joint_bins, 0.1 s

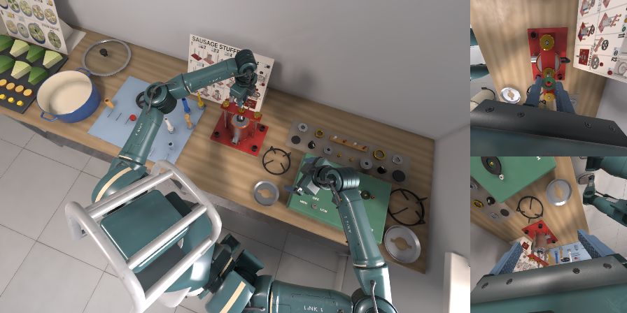R joints 127 56 -111 107 -56 72 -44, 441 -185 326, 10 41 -91, -100 2 -10, 110. L joints 100 21 -84 59 -87 103 -51, 582 155 294, 0 0 -100, 100 1 0, 26. Torso joints 445. Base. Camera 125 -139 1081, 29 20 -93, 61 -80 2

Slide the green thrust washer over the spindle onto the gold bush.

128 128 128 128 128 128 128 255 126 128 127 130 127 126 129 0 128 128 128 128
